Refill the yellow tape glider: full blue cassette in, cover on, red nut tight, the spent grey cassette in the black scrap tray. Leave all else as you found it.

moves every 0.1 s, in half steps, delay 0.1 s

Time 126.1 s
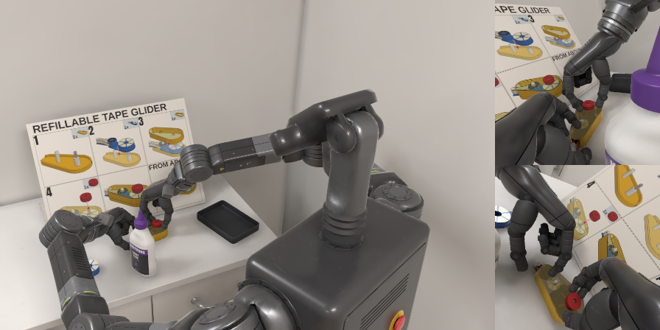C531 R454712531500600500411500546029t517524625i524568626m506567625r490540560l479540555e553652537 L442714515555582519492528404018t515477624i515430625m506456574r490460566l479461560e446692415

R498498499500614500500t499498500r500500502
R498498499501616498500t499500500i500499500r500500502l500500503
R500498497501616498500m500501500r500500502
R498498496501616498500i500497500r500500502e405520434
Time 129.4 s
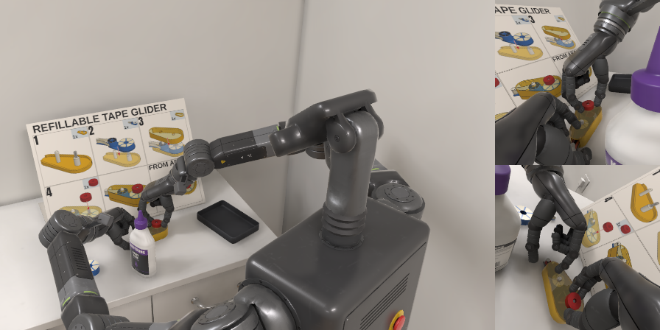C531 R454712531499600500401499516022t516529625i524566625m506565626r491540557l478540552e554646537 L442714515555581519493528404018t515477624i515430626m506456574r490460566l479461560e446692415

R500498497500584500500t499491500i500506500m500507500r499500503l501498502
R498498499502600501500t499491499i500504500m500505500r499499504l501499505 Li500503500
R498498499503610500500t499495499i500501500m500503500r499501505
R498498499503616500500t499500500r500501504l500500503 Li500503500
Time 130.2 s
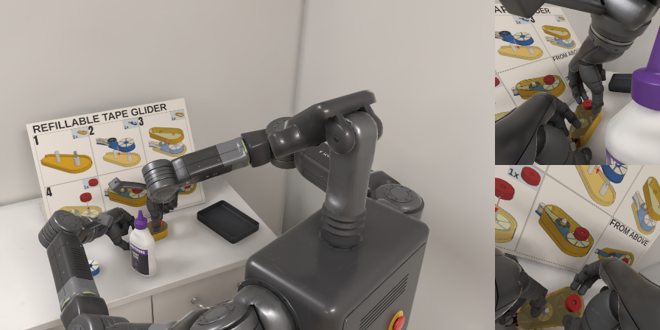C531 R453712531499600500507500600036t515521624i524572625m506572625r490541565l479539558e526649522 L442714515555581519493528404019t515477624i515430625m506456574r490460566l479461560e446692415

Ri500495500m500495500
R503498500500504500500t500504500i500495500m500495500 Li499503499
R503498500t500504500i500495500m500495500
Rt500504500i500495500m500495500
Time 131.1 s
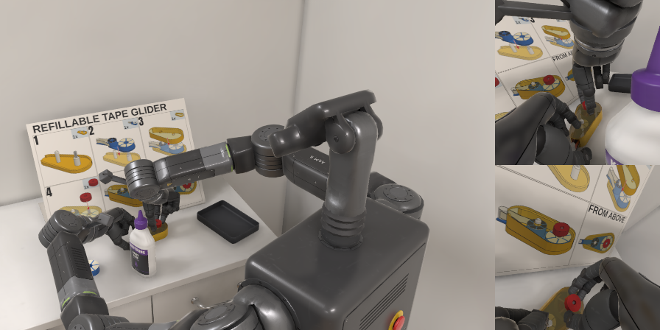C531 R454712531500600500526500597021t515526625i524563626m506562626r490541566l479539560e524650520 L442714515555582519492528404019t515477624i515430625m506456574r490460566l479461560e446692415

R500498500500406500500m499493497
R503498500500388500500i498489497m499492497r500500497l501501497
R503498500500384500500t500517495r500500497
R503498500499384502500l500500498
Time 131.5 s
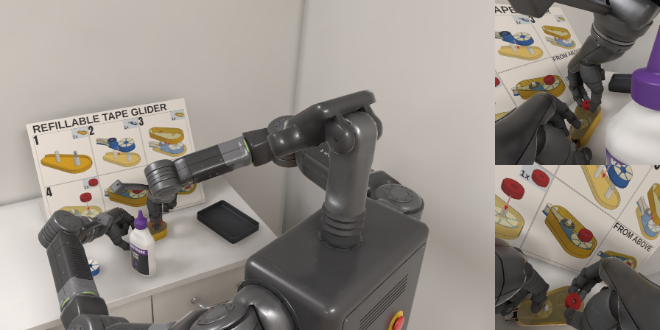C531 R453712531500600500470500595018t516530624i524563626m506562625r490541563l479539557e536646529 L442714515555581519493528404019t515477624i515430625m506456574r490460566l479461560e446692415

R503498500499390502500r500500497l500500498
R501498498499404502500e552490521 Li499502500
R501500498500418500500i498489496r500501497l500501498e528468509
R501498498500430500500t500512497i498492498m500494498r500500498e515472504
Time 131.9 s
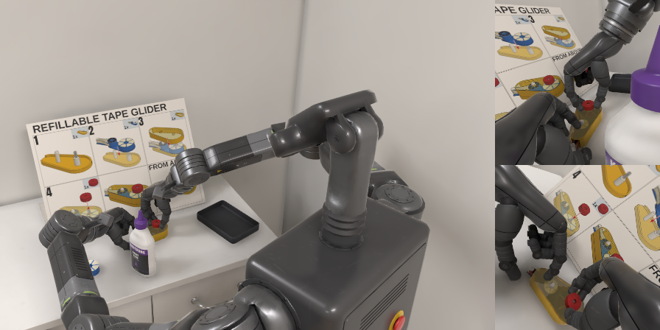C531 R453712531500600500412500547018t516530624i524563626m506562625r490541559l479540554e551645536 L442714515555581519492528404018t515477624i515431625m506456574r490460566l479461560e446692415

R500498500499456502500t500504499i500497499m500498499r500500501l501500500 Li499501500
R499498502499482502500t501500500i500501500m500501500l500499501 L501512496
Rt500499500i500501500 Li499501500
R501498498500506500500t500499500i500502500m500502500
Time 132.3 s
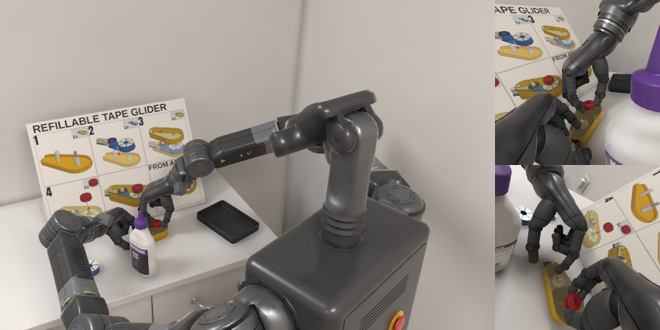C531 R453712531499600500401499514020t516528624i524564626m506562625r491541559l479540553e553642537 L442714515555581519492528404018t515477624i515430625m506456574r490460566l479461560e446692415

R501498498500534500500t500498500i500502500m500503500e496508499
R501498498501560498500t499495500i500507500m500507500r500500501l500500501e490514497
R500498500500576500500t499493500i499509499m500508500r500500502l500500503
R498498499500592500500t499495500i499506499r500498503l500500504
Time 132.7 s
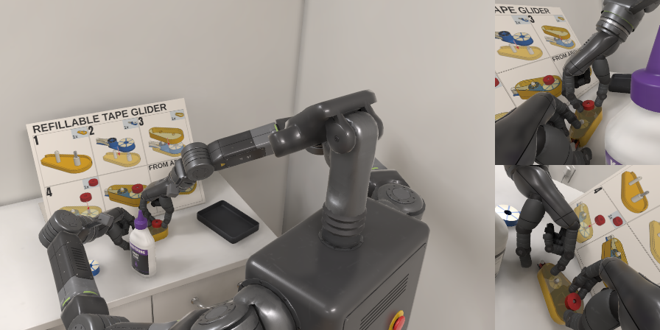C531 R454712531500600500409500542028t516525624i524568626m506567625r491541560l478539554e550644536 L442714515555581519492528404019t515477624i515430626m506456574r490460566l479461560e446693415

R498498499500606500500t499498500m501503500r500498503
R497498498501614498500r500499503 Li499501499
R498496499501616498500i500499500l500500502
R500496497501618498500
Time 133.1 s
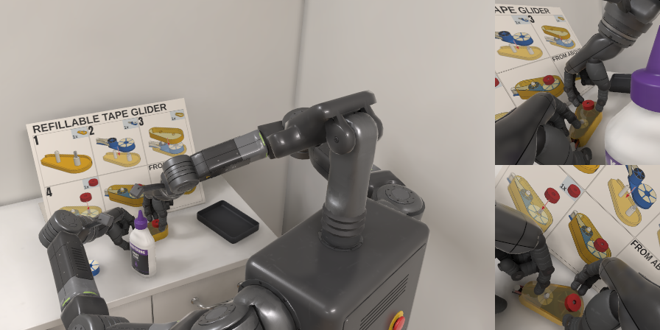C531 R453712531499600499453500588036t515521624i523573625m506572626r491539563l478539558e540644531 L442714515555582519492528404019t515477624i515430626m506456574r490460566l479461560e446692415

R502498497501610498500t500503500i500498500m500497500r499501502l501500502
R502500497501570498500t500505500i500496500m500494500 Li499502500
R502500497501528498500t500505500i500496500
Rt500505500i500496500m500494500 Li499503500
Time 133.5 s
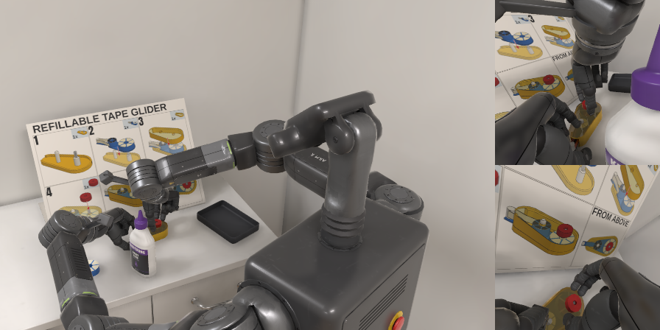C531 R453711531499600500523500597032t515524624i523571625m506569626r490540566l479539560e524647520 L442714514555581519492528404019t515477624i515429625m506456574r490460566l479461560e446692415

R503498500t500504500i500496500m500494500
Rt500504500i500496500m500494500
Rt500499500i500496500m500497500
Rt500499500i500496500m500500499 Li500504500
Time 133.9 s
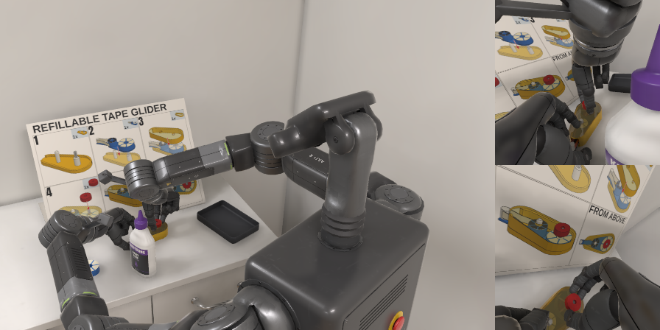C531 R453711531500600501525499597022t515526625i524564625m507563626r490540566l479539560e523647519 L442714514555582519492528404019t515477624i515429625m506456574r490460566l479461560e446693414

Ri500495500
Rt500507498i500499499m500496498l500500499
Rt501514497i499497499m499492498r500500497l500500497
R501498498500494500500t501515496i499497498
R500498500500454500500i499496499l501500497
R502498501500412500500i499495499m500492497r500500497l501501497
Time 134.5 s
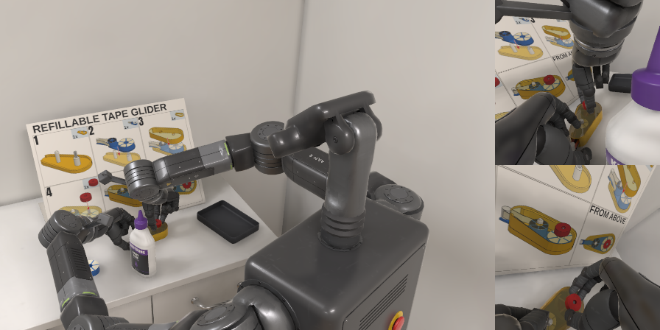C531 R453711531500600501523499597019t515529624i523563625m506562626r490540564l479539558e524647520 L442714514555581519492528404019t515477624i515429626m506456574r490460566l479461560e446692414

R504498501500390500500
R503498500500386500500t500513497i499494498r500500497l500500498
R503498500500384500500t499515496i499493497m500492496r500501497l500500498
R503498500499386502500t499516495i499492497m500491496l500500498
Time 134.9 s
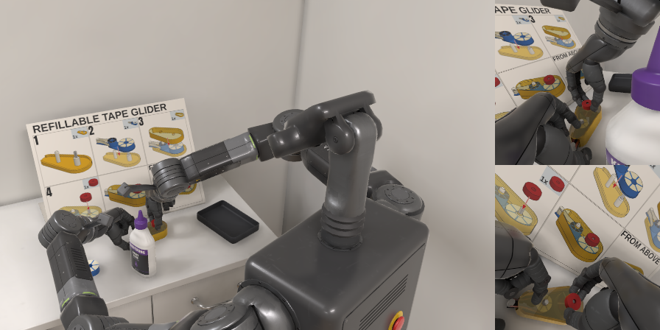C531 R453711531500600501454499589018t517529624i523564625m506562626r490540561l479540555e539644530 L442714515555582519493528404019t515477624i515430626m506456574r490460566l479461560e446692414

R502498497499398502500r500501497l500501498e561492526
R501498498499414502500t498516495r500501498l500501498e530474510
R501498498500426500500t498513496i500494498m500493497e515476504
R500498500499452502500t499505499i500498500m500497499r500500501l500499500e509486502
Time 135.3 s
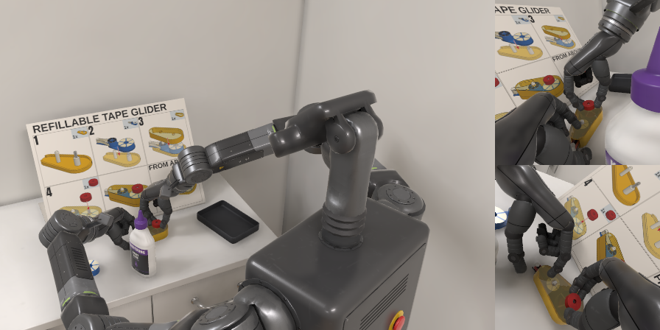C531 R454711531500600501407500536018t517530624i523563625m506561625r490541557l478541552e551641536 L442714515555582519492528404018t515477624i515431625m506456574r490460566l479461560e446692414

R500498500499478502500t500499500i500501500m500501500l500499501
Ri499502500
R500498500498506499500t500499500i499502500m500502500
R501500498500530497500t500498500i500502500m500502500e496510499
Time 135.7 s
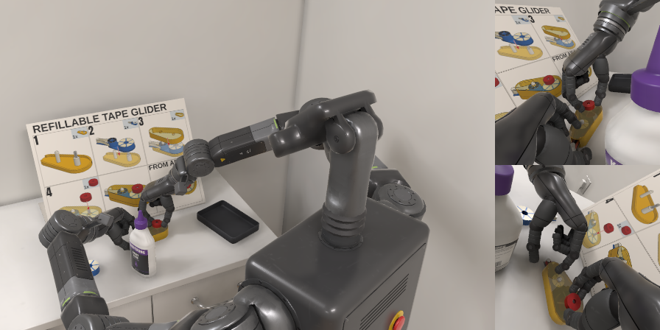C531 R454711531499600500401499514021t517528624i523565625m506563626r490541558l478540553e552639536 L442714515555581519492528404018t515477624i515430625m506456574r490460566l479461560e446692415

R501498498501556498500t500495500i500505500m500506500r500500501l501500501e491518498
R498498499500572500500t499494500i500507500m500508500r500500502l500500503
R498498499502590501500i500505500 Li499502499
R500498497502604501500t499498500i501502500r500500502l500500503
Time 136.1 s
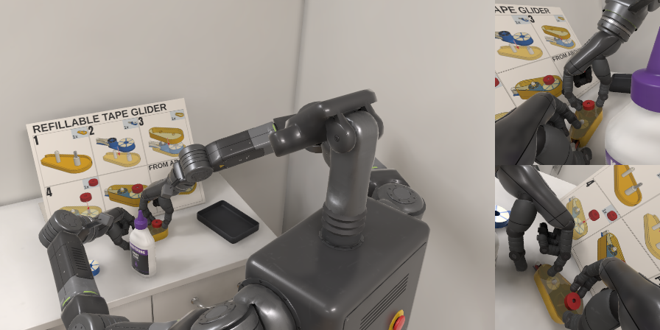C531 R454711531500600500411501546030t517524624i523570625m506568626r490541559l478540554e550641536 L442714515555582519492528404018t515477624i515430625m506456574r490460566l479461560e446692415

R500498497502614501500r500500502l500500503
R498498499501618498500t499500500l501500502 Li499501500
R498498499500616497500r500500502
R500498497500612497500t499502500i500499500m500498500r500500504l501499502
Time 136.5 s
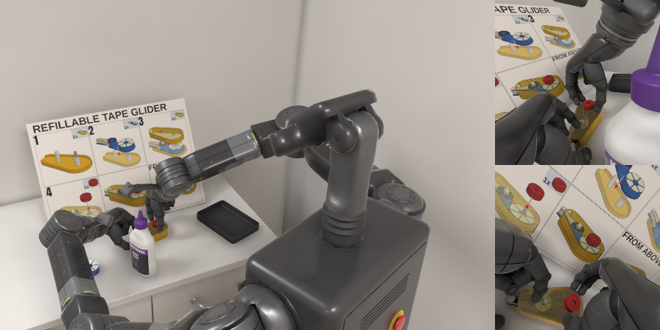C531 R453711531499600500470500595036t516522624i524572625m506572626r490541562l478540558e535642528 L442714515555582519492528404019t515477624i515430625m506456574r490460566l479461560e446692415

R502498497501580498500t500505500i500496500m500494500
R502498497501536498500t500505500
R503498500t500505500i500496501m500494500r500500501
Rt500504500i500496501m500494500
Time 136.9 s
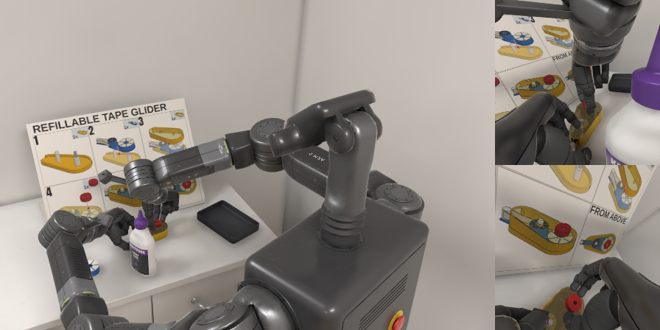C531 R453711531500600500525500597028t515525624i524569625m506567626r490541566l479539559e523645519 L442714514555581519492528404019t515477624i515429625m506456574r490460566l479461560e446692415

Rt500499500i500495500m500494500 Li499503500
Rt500499500i500493500m500494500
Ri500493499m500499499
Ri500494500
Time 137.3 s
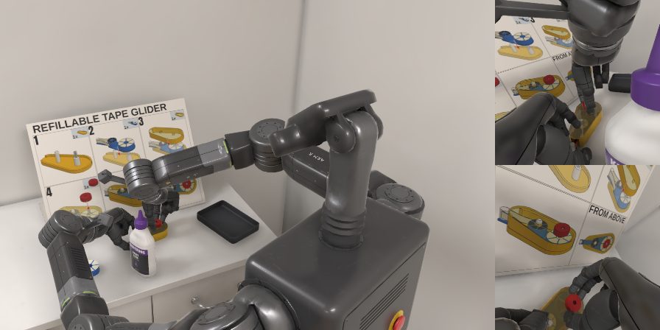C531 R453711531500600500526500597022t515526625i524563626m507562626r490540566l479539560e523645519 L442714514555581519492528404019t515477624i515429625m506456574r490460566l479461560e446692415

R501498498500498500500t500504499i499498499m500497498
R501498498500462500500t500510497i499496498m499493498r500500499l500500499
R501498498500418500500t501514497i498494498m499491498r500500497l501500497 Li500502500
R503498500500392500500
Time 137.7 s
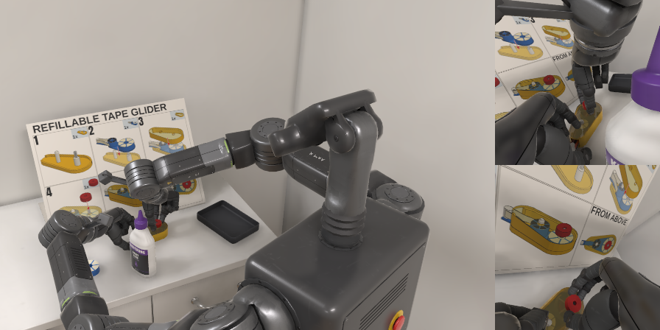C531 R453711531500600500516500599020t515527624i524561626m506561625r490540566l479539559e525645521 L442714514555581519492528404019t515477624i515430625m506456574r490460566l479461560e446692415

R503498500499384502500t500514497i499493498r500500497
R503498500497384500500t499516496i499492497m500492497r500500497l501500497
R504498498498384499500t499517495i499491497m500492496
R503498500500396500500r500500497e564492528
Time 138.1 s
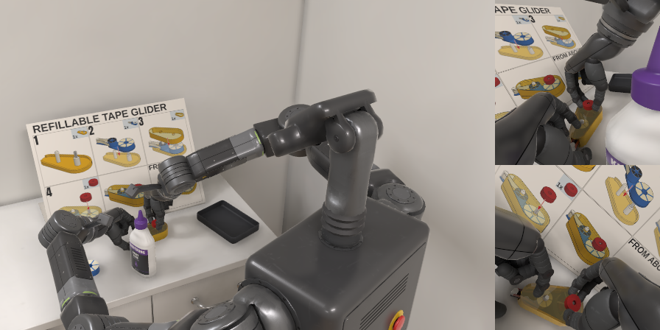C531 R453711531501600500432501574018t517528624i524561625m506560626r490540561l480539556e546641534 L442714514555581519493528404019t515477624i515430625m506456574r490460566l479461560e446692414

R503500500499410502500r500500497l500500498 Li499502500
R500500500499422502500t499514496i498492498m500493497e530494510
R500498500499446502500t499506499i499497499m500497499r500501500l500500499
R500498503499476502500t500499500i500500499m500500501r500500502l500500501
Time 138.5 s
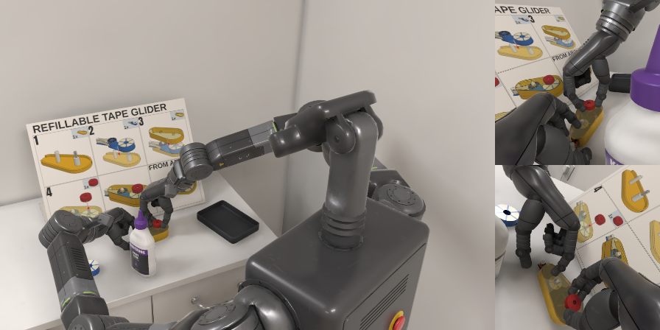C531 R453711530501600500403501525018t517528624i524561626m506560625r491540559l479539553e551640536 L442714514555581519492528404019t515477624i515430626m506456574r490460566l479461560e446692415

Rt500499500i500501500m500501500
R502498501500504500500t500498500i500502500m500502500
R501498498500522500500t500498500i500502500m500502499
R501500498500542500500t500496500i500505500m500505500l501500501 Li499502499
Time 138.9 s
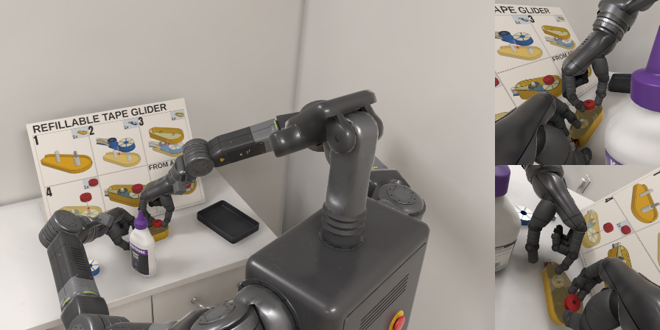C531 R453711531500600500401500515022t517526625i524563626m506562626r491540560l479539554e552640536 L442714515555581519492528404019t515477624i515429626m506456574r490460566l479461560e446692415

R501498498500552500500t499494500i500510500m500510500r500500502l500500502e480480490
R500496497500554500500t498504500i499500500m501500500r499500506l500500505
R498496499500538500500t498507500i499494500m500494500
R500498497500518500500i500494500m500494500 Li499503500
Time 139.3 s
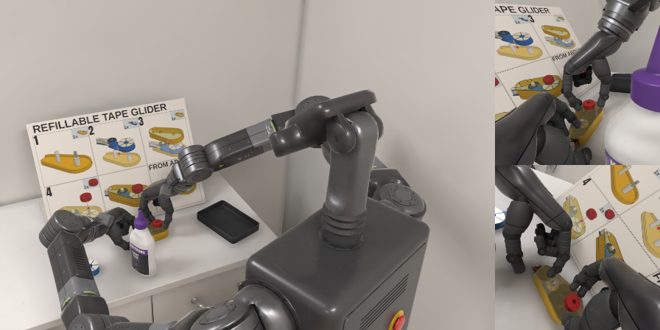C531 R454711531500600500414500551029t516524625i524569626m506567626r490540564l479539558e548637534 L442714515555582519492528404019t515477624i515429625m506456574r490460566l479461560e446692415

Rt500507500i500494500m500494500r500500501
Rt500501499i500496499m500499499
Rt500507498i499495499m500495498r500500499
Rt501513496i499493497m499492496r500500497l500500498
R500498500500498500500t501516496l501500497
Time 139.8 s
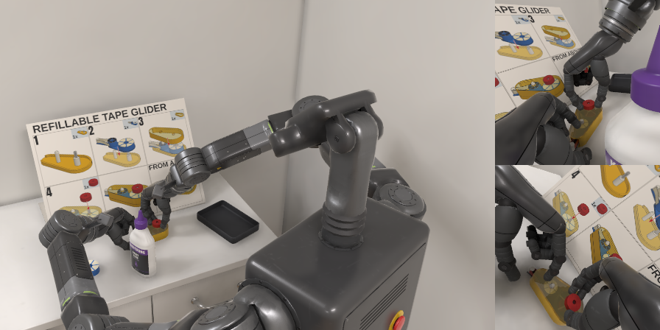C531 R454711531500600500416500554020t515528625i524563626m506562626r490540566l479539559e548637534 L442714515555581519492528404019t515477624i515429625m506456574r490460566l479461560e446692415

R500498500500478500500t501513496i499494498m500494497r500500497
R501498498500452500500m500494498r500500497l501501497e515492506
R501498498500436500500t501513497r500500497 Li499504499
R501498498502444501500t500507499i499496499m500497499r500500499l500500499
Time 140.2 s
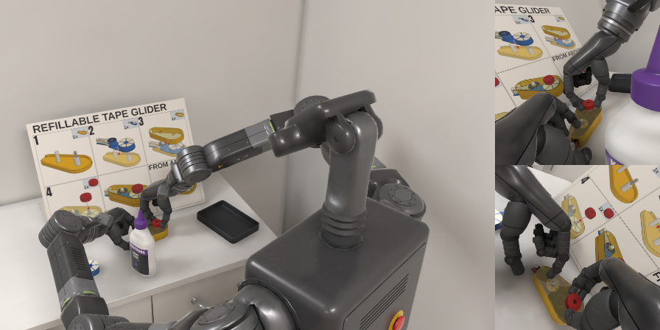C531 R454711531501600500406501534019t516529624i524563625m506562625r490540562l479540556e550636535 L442714515555581519492528404019t515477624i515429625m506456574r490460566l479461560e446692415

R500498500500466503500t500501500i500499500m500499500r500500502l500499501
Rt500499500i500501500m500501500r500500502
R501498498500500500500t500498500i500501500m500501500
R501500498501516498500i500502499m500502499l500500501e494500498
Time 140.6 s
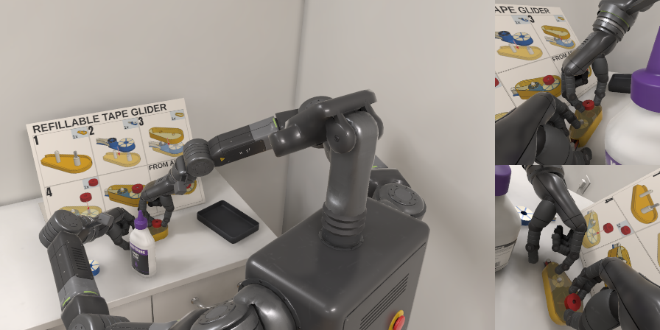C531 R453711531499600500401499514021t516527625i524564626m506563626r490540563l479539556e552638536 L442714515555581519492528404019t515477624i515430625m506456574r490460566l479461560e446692415

R501500496501542498500t499497500i500502500m500503500e491514498
R500498497500562500500t499494500i500508500m500509500r500500501l500500501e490534500 Li500503500
R498496499499578502500t499496500i500507500m500508500r500500502l500500502
R500500500500594500500i500505500m500505500
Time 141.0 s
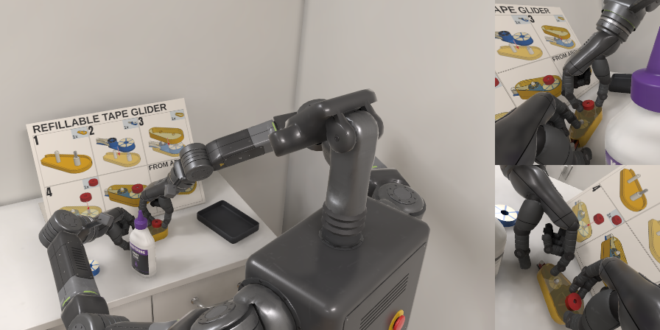C531 R454711531500600500411500545031t515523625i524569626m506569626r490540564l478539557e549642535 L442714515555581519492528404019t515477624i515430625m506456574r490460566l479461560e446692415

R498496499502604501500r500500502
R500498497503610500500l501500501
R500498497501612498500
R500498497500612497500
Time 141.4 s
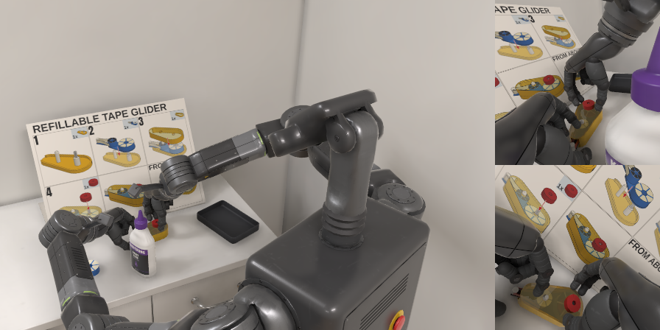C531 R453711531499600500456500590035t515522625i524572625m506572626r490540566l479539559e539642530 L442714515555582519492528404019t515477624i515430625m506456574r490460566l479461560e446692415

R501498496501596498500t500506500i500495500m500495500
R502500497501554498500
R503498500500518500500t500506500i500495500m500494500
Rt500505500i500494500m500494500
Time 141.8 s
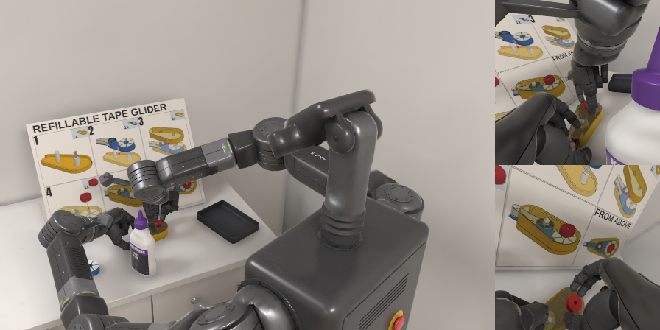C531 R453711531500600501519499598026t515526625i524568625m506567626r490540566l479539559e525646520 L442714514555581519492528404019t515477624i515429625m506456574r490460566l479461560e446692415

R503498500t500500499i500495500m500494500
Ri500494500m500494500
Ri500494500m500499500
Ri500496500m500500499
